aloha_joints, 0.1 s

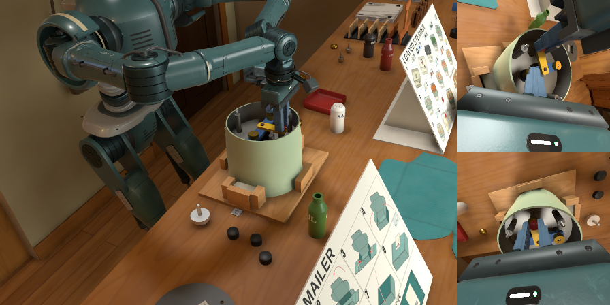R joints 95 16 -97 82 -84 85 65, 497 -33 172, 0 1 -100, -1 -100 -1, 17. L joints 81 46 -93 124 -127 43 -108, 442 19 177, 43 -62 -66, -46 -78 43, 0. Torso joints 394. Base. Camera 882 -836 761, -45 66 -60, 86 50 -10
[1.416, 0.796, -1.624, 2.171, -2.223, 0.752, -1.893, 0.00, 1.659, 0.286, -1.688, 1.424, -1.466, 1.486, 1.136, 0.15, 0.394, 0.000, 0.000, 0.000]

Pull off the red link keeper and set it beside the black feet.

[1.408, 0.785, -1.635, 2.157, -2.219, 0.757, -1.895, 0.00, 1.673, 0.288, -1.678, 1.423, -1.455, 1.501, 1.133, 0.00, 0.393, 0.000, 0.000, 0.000]
